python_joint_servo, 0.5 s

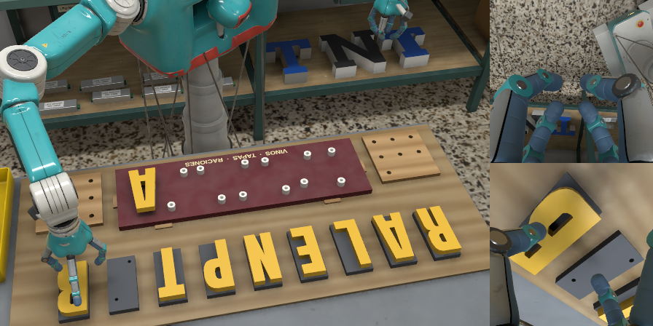R joints 56 88 -71 63 104 -77 -73, 417 -669 85, 0 0 -100, 52 85 0, 63, tips 0 -38 123, 95 0 110, 0 38 123, -96 0 108. L joints 76 75 -62 115 -82 93 -15, 412 301 186, 0 1 -100, 30 -95 -1, 26, tips 0 20 123, 20 0 123, 0 -20 123, -19 0 123. Torso joints 471. Base. Camera 1155 -895 1115, -50 47 -73, 68 73 0
right.servo_j([0.979, 1.544, -1.231, 1.093, 1.820, -1.340, -1.273])
right.gripper.move(0.063)
right.move_thumb(0.000, -0.038, 0.123)
right.move_index(0.095, 0.000, 0.110)
right.move_middle(0.000, 0.038, 0.123)
right.move_ring(-0.096, 0.000, 0.108)
left.servo_j([1.325, 1.303, -1.083, 2.005, -1.425, 1.625, -0.264])
left.gripper.move(0.026)
left.move_thumb(0.000, 0.020, 0.123)
left.move_index(0.020, 0.000, 0.123)
left.move_middle(0.000, -0.020, 0.123)
left.move_ring(-0.019, 0.000, 0.123)
torso.move(0.471)
base.move(0.000, 0.000, 0.000)

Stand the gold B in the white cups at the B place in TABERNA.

right.servo_j([1.007, 1.445, -1.221, 0.852, 1.802, -1.386, -1.409])
right.move_index(0.096, 0.000, 0.109)
right.move_middle(0.000, 0.037, 0.123)
left.servo_j([1.326, 1.302, -1.083, 2.003, -1.425, 1.626, -0.264])
left.move_thumb(0.000, 0.020, 0.124)
base.move(0.000, 0.000, -0.001)
